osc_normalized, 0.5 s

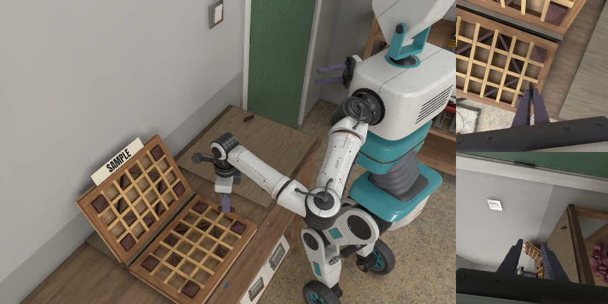R 420 -86 196, 42 91 0, 1 0 -100, 45. L 201 575 89, 0 -1 -100, 70 -71 1, 8. Base. Camera -425 1073 1070, 57 -46 -68, -63 -78 0

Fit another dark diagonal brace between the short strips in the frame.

[0.000, 0.000, 0.000, 0.000, 0.000, 0.000, 0.30, -0.414, 0.563, -0.004, 0.001, 0.002, 0.330, 1.00, 0.000, 0.000, 0.000]
